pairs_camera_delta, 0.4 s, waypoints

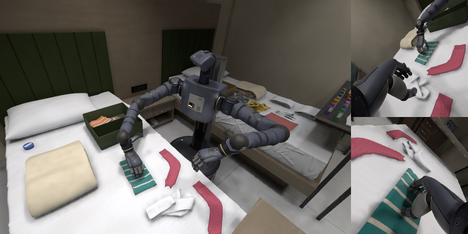R -227 319 991, -5 84 55, 66 44 -61, 52, tips 15 14 124, 21 80 126, 4 80 125, -13 81 122, -28 82 109. L 122 236 803, -24 80 55, 97 18 17, 38, tips 15 -20 124, 21 -73 125, 4 -73 125, -12 -74 122, -28 -76 109. Base. Camera 1437, 7 -83 -56

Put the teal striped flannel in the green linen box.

R: position x=-1 y=+7 z=+4 rotation rx=+0.0 ry=+0.2 rz=+0.3 grip=+1 thumb thumb_x=+0 thumb_y=+0 thumb_z=+0 index index_x=+0 index_y=+0 index_z=+0 middle middle_x=+0 middle_y=+0 middle_z=+0 ring ring_x=+0 ring_y=+0 ring_z=+0 little little_x=+0 little_y=+0 little_z=+0 | L: position x=-1 y=+0 z=+0 thumb thumb_x=+0 thumb_y=+1 thumb_z=+0 middle middle_x=+0 middle_y=+0 middle_z=+0 ring ring_x=+0 ring_y=-1 ring_z=+0 little little_x=+0 little_y=+0 little_z=+0 | base forward=+1 left=+0 turn_left=+0.0
